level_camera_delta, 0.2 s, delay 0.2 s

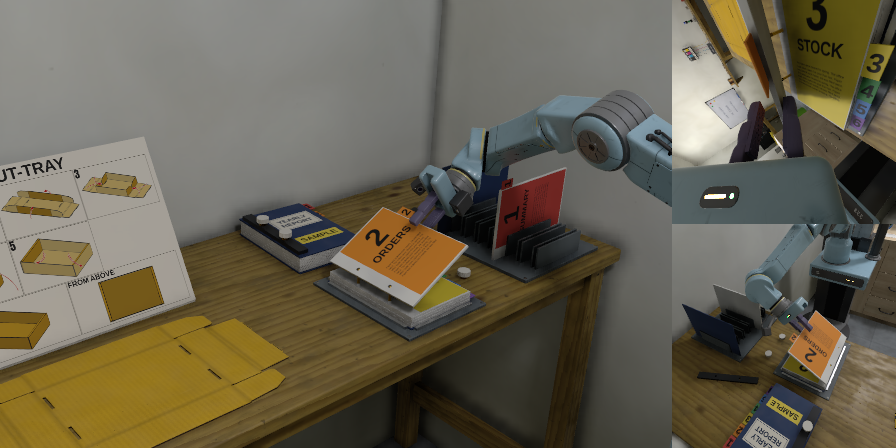R 172 612 1357, -62 59 -53, 44 81 39, 23. Base. Camera 1531, 1 41 91, 100 -3 0

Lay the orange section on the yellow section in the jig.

R507525506512500486504 B500500500
